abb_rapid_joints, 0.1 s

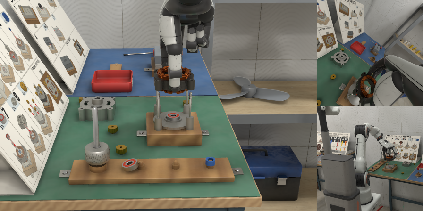R joints -13 18 90 -68 103 81, 610 -13 142, 0 0 -100, -7 -100 0, 75, tips 22 17 177, 34 114 178, 9 114 178, -14 61 79, -31 60 72. Torso joints 397. Camera 729 882 450, -9 -92 -39, -100 10 0
MoveAbsJ [-12.6,18.0,89.5,-67.5,103.2,81.4], vmax, fine, tool0;
g_MoveTo 75.3;
Set_thumb [21.9,17.2,176.8];
Set_index [33.7,113.6,178.1];
Set_middle [8.8,114.1,177.9];
Set_ring [-14.2,61.2,79.5];
Set_little [-31.4,59.7,72.4];
Set_torso [397.4];

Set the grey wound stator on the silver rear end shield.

MoveAbsJ [-12.7,18.1,89.8,-67.4,102.9,82.0], vmax, fine, tool0;
g_MoveTo 60.6;
Set_thumb [24.2,50.2,171.0];
Set_index [31.9,96.4,175.9];
Set_middle [8.6,96.7,173.8];
Set_ring [-14.4,61.6,79.1];
Set_little [-30.9,59.7,72.4];
